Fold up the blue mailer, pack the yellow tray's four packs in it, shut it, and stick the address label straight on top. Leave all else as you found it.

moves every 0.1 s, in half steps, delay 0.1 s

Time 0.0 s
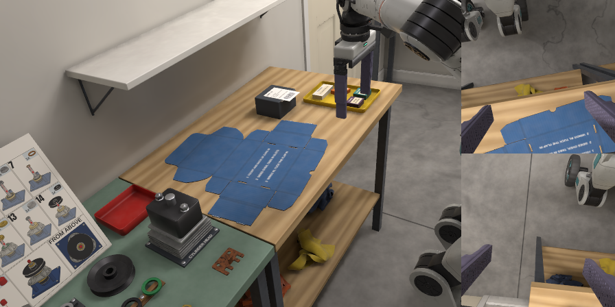C533 R676641594500600500437500422128e748592587 L562627482500600500437500422128e573556408

hold
B500500502
B500500508
B500500516
B500500525
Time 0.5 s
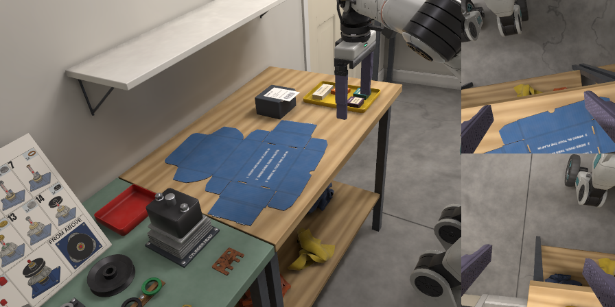C533 R673641594500600500439500421128e745592589 L561627480500600500439500421128e575556406

B500500532
R498500500 L500500498 B500500539
B500500546
B500500553
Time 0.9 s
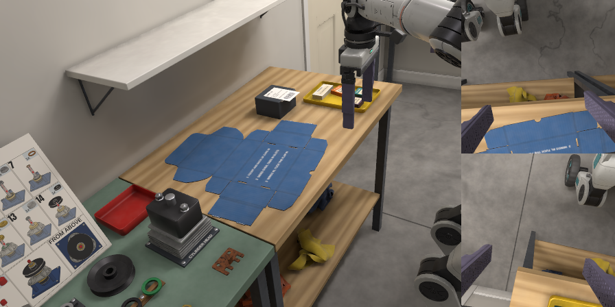C533 R658641594500600500449500414128e731591596 L562627466500600500449500414128e584556395

B500500559
B500500564
L500500498 B500500569
R498500498 B500500573
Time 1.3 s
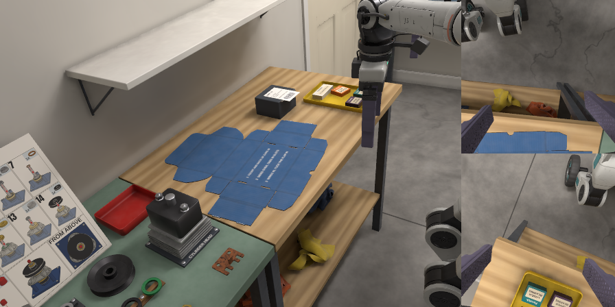C533 R635641589500600500467500406128e706591606 L565627445500600500467500406128e601556379

B500500576
B500500578
B500500579
B500500580
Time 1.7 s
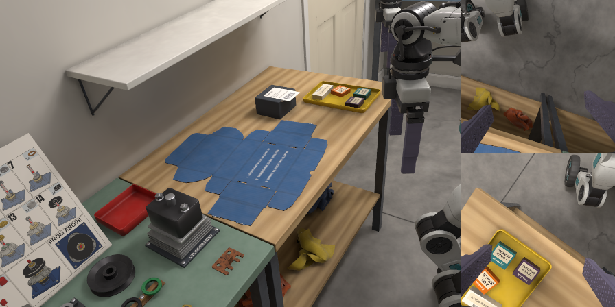C533 R608641576500600500490500400128e673591610 L575627420500600500491500400128e626556365

B500500581
B500500580
B500500578
B500500576
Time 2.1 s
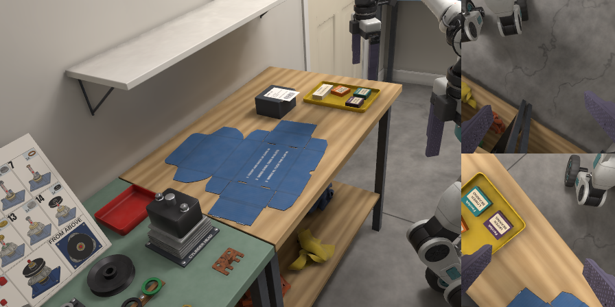C533 R585641557500600500515500401128e639591606 L591627398500600500515500401128e654556357

B500500573
B500500569
B500500564
B500500559
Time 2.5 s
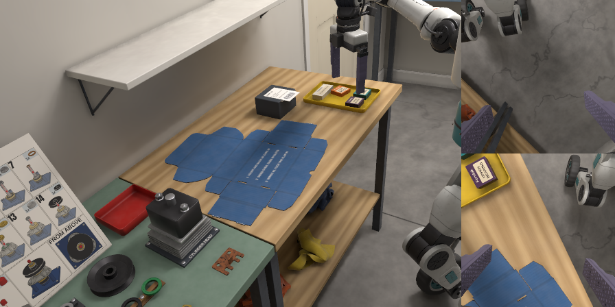C533 R569641537500600500536500407128e612591596 L610627383500600500536500407128e680556356

B500500553
R500500502 B500500546
B500500539
L498500502 B500500532
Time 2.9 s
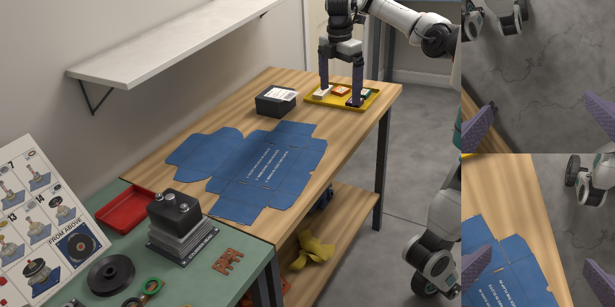C533 R561641521500600500549500413128e594591586 L624627374500600500550500413128e697556358

B500500525
B500500517
R500500502 L498500500 B500500509
B503500502
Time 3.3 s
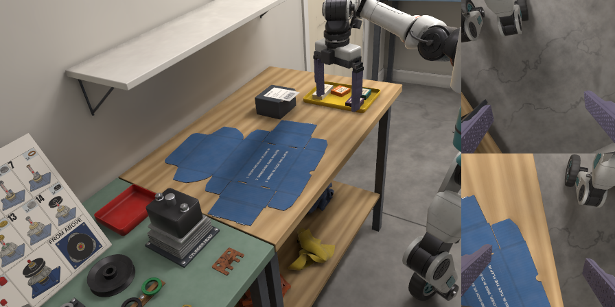C533 R558641515500600500554500416128e588592582 L629627372500600500555500416128e703556360

B511500499
B523500500
L498502498 B535500501
B545500500
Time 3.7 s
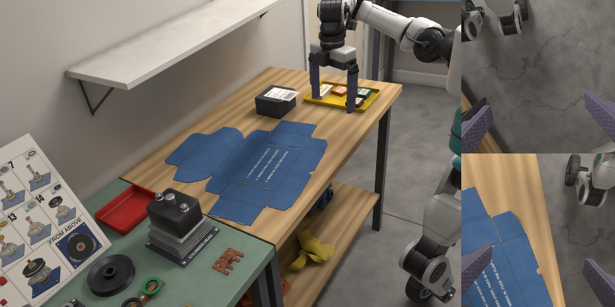C533 R551641510500600500554500416128e580592577 L621627367500600500554500416128e695556355

B553500500
B558500500
B562500500
B563500500
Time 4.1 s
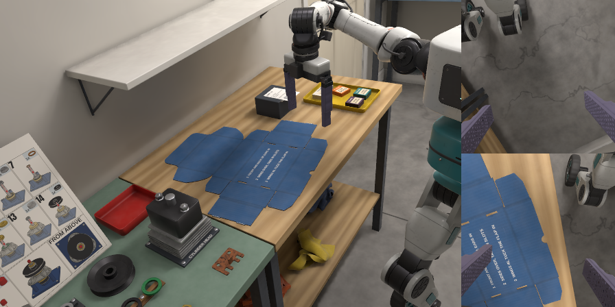C533 R529641496500600500554500416128e559592563 L600627353500600500554500416128e674556341

R500500500 B562500500
B558500500
B552500501
B544500501
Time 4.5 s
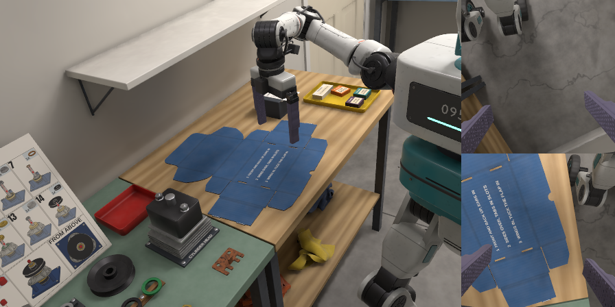C533 R507641482500600500554500416128e537592549 L578627339500600500555500416128e652556327

B534500500
B523500500
B511500500
B503500498
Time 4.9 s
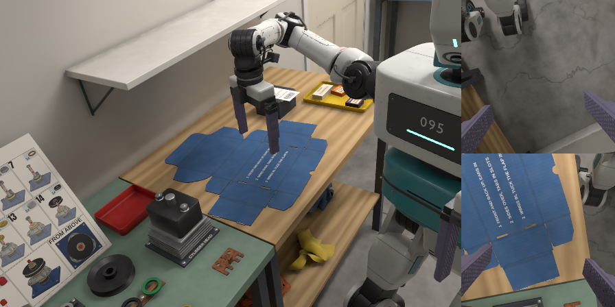C533 R497642476500600500554500416128e527592543 L568627333500600500555500416128e643556321

B499500491
B499500483
B500500475
L498500500 B501500468
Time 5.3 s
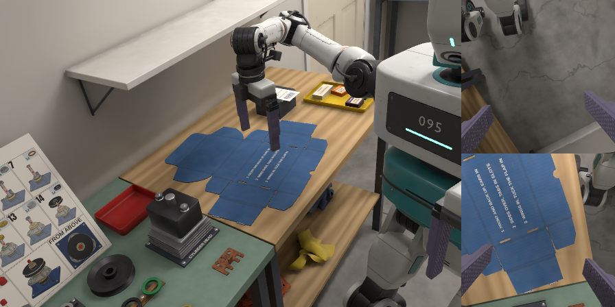C533 R500641481500600500550500414128e533592547 L564627335500600500550500414128e638556320

B501500460
R500500502 B500500453
B500500446
R502500502 B500500440
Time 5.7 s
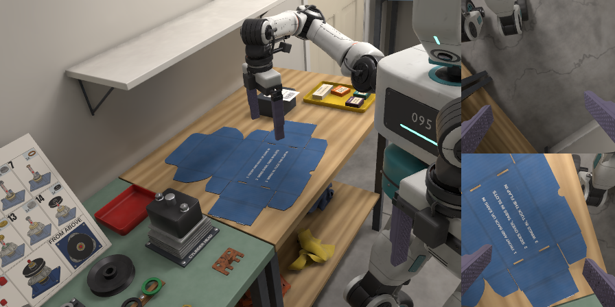C533 R508641497500600500538500407128e550592557 L550627343500600500538500407128e621556317

L498500500 B500500435
B500500431
L500500502 B500500427
B500500423
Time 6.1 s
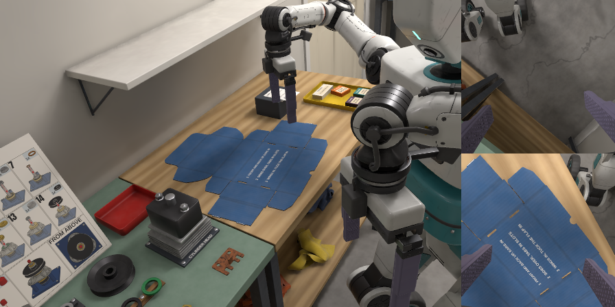C533 R524641517500600500517500401128e577593567 L532627358500600500517500401128e595556318

B500500421
B500500420
B500500420
B500500420
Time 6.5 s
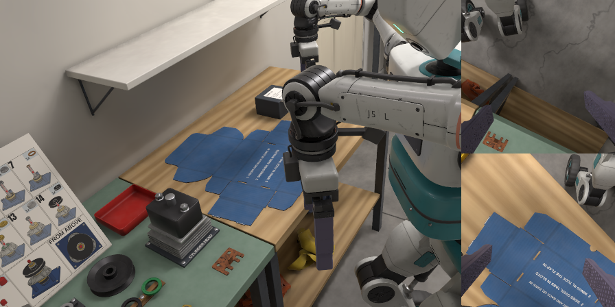C533 R547641536500600500492500400128e611593572 L516627380500600500492500400128e567556326

B500500421
B500500423
B500500426
B500500430
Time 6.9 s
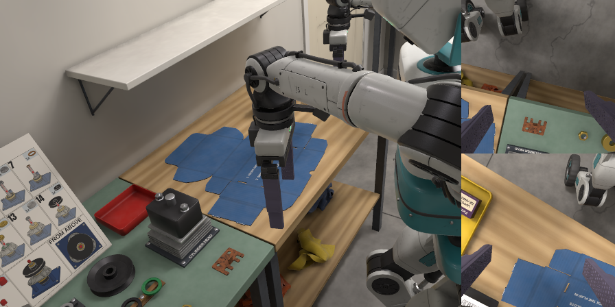C533 R573641549500600500469500405128e643593568 L505627405500600500469500405128e542556339

B500500434
B500500439
B500500445
B500500452
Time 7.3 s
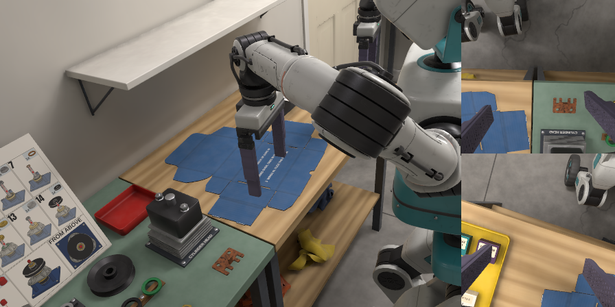C533 R595641554500600500451500413128e668593559 L501627425500600500451500413128e525556354

R500500500 L500500498 B500500458
B500500465
B500500473
B500500482
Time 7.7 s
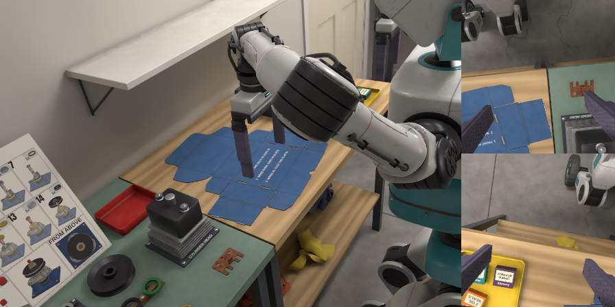C533 R609641555500600500442500419128e682593552 L501627437500600500442500419128e517556364

R498500500 B500500490
L500500498
hold
hold
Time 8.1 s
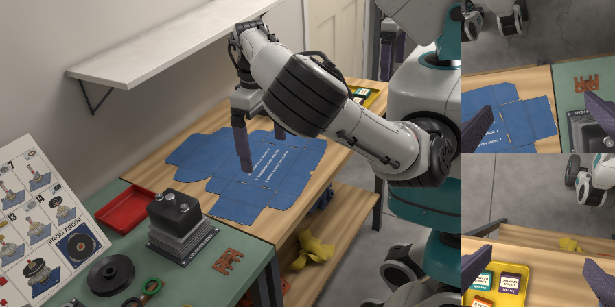C533 R611641555500600500440500420128e683592551 L501627439500600500440500420128e516556366

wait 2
L498500500
L494504500502502502500
L488508501502504504500
L480512503504504508500
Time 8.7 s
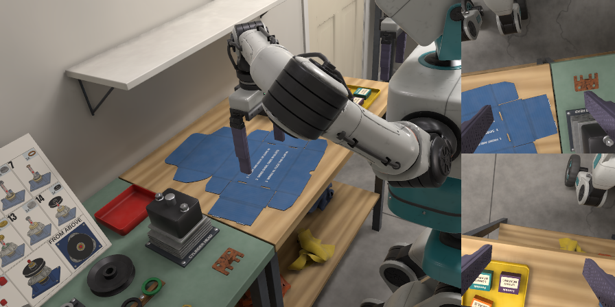C533 R611641555500600500440500420128e683592551 L499628439498600501439500421128e515557365

L472516503506506510500e503504490
L466520506509510512500e503504488
L462522506509514516500e501508484
L456524506511516519500e501510480
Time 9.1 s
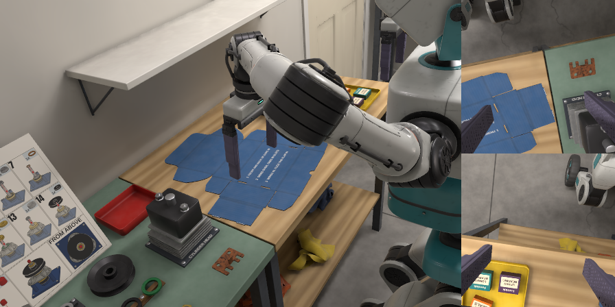C533 R611641555500600500440500420128e683592551 L493632440490599507433499425128e515558362

L452524508513518521500e503514476
L450524510513522523500e503516476
L451522514513528525500e503518474
L451518518515532529500e505520470
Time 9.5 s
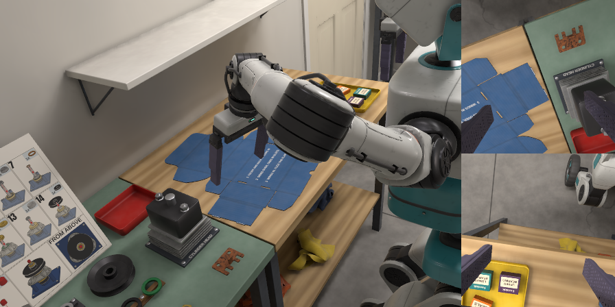C533 R611641555500600500440500420128e683592551 L482637443475595521422493438128e516562357

L453514522518536531500e506522466
L457504526518540535500e508526464
L461492528518542539500e510528461
L464478532518546545500e512532459
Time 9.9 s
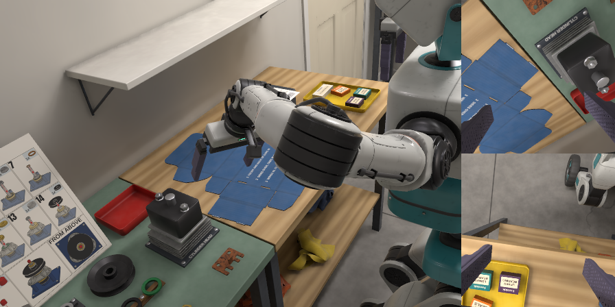C533 R611641555500600500440500420128e683592551 L472639449461582543410478462128e517567349

L464458534519548553500e514536457
L466438532519548559500e518540455
L469420528517544563500e520542455
L475412521515538563500e518544459
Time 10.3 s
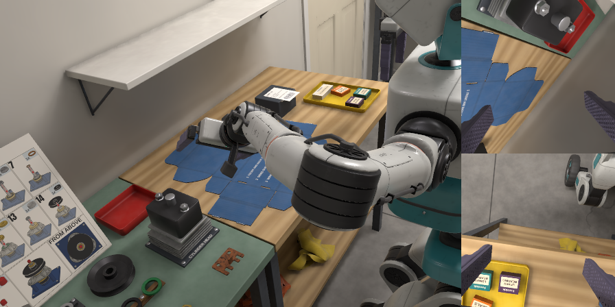C533 R611641555500600500440500420128e683592551 L465626456452554569419442489128e521576339

L481408517513536565500e516548461
L491408514511534568500e510552469
L505412516509534570500
L521418517510534574500
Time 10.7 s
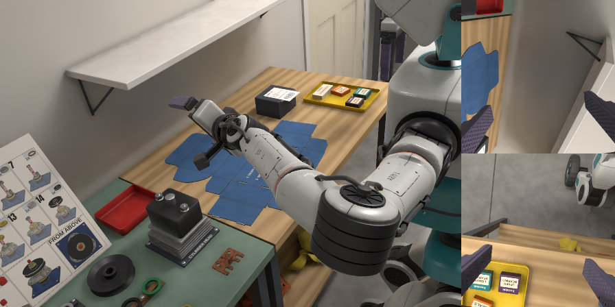C533 R611641555500600500440500420128e683592551 L463606460454522586457410500128e524585333

L537424520508534576500
L553432523506534578500
L567444525504534580500
L581456526504534582500
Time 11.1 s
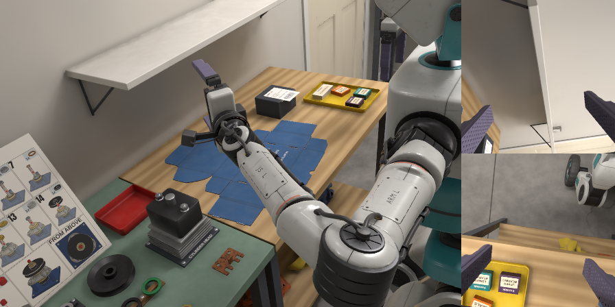C533 R611641555500600500440500420128e683592551 L475591464474494597516401498128e522597330

L593470527506534582500
L603484527506536584500e471546515
L609500525504538586500
L611516521502538586500e467532524
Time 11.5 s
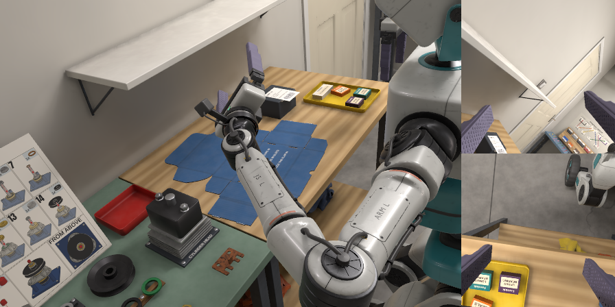C533 R611641555500600500440500420128e683592551 L497587470510484598571431482128e516607334

Re500500500 L613532516504538586500e467518528
Re500500500 L609548513504540586500e465510530
L606562505502542588500e462508534
L596576497502544586500e464500534
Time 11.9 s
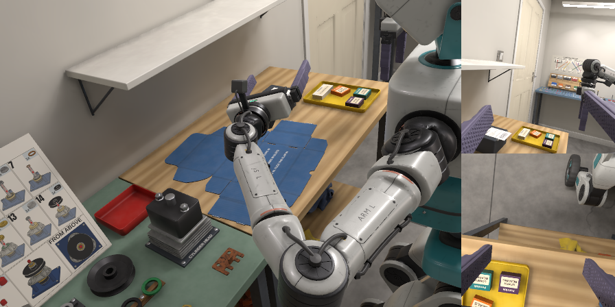C533 R611641555500600500440500420128e683592551 L521597472545499589589488456128e509610340

Re500500500 L578584490502544582500e468490536
Re500502500 L559590483500544578500e470482536
L543594478496544576500e472480537
L525594473496544572500e476476533
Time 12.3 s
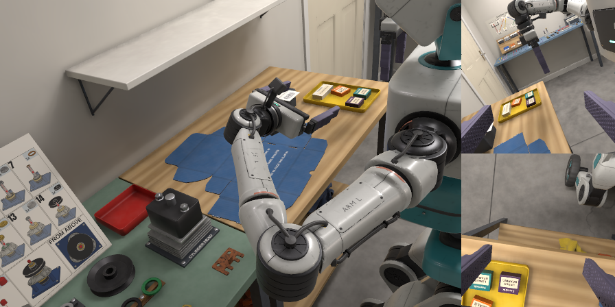C533 R611641555500600500440500420128e683592551 L535616469563532570560537429128e503607348

L506592466493542568500e481470529
L490586460491542567500e483468529
L476578459489540563500e486464531
L462570458487538559500e489462527
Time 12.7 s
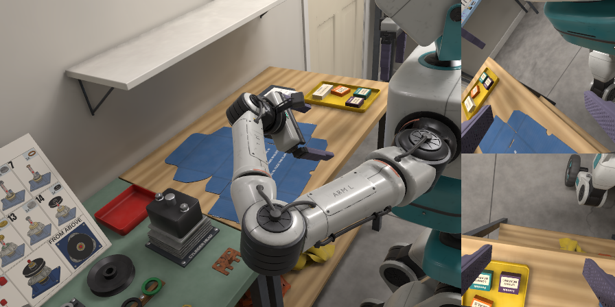C533 R611641555500600500440500420128e683592551 L534636460557567548511552415128e499600354

L452560454485536555500e493462522
L446550455482532549500e495464520
L442538457482530545500e497464520
L440528457482528541500e501464514
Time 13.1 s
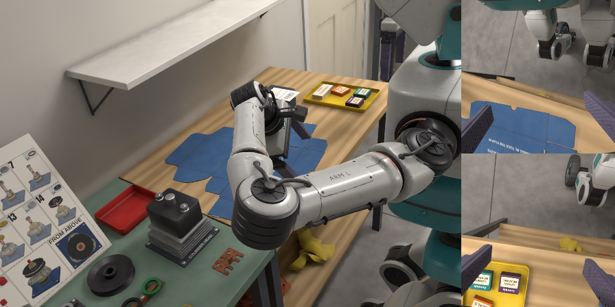C533 R611641555500600500440500420128e683592551 L522647450536590526470537412128e498592358

L440520459482524537500e503466512
L444512461484520533500e504470510
L448506465483516529500e502478508
L454502470485514525500e502478508
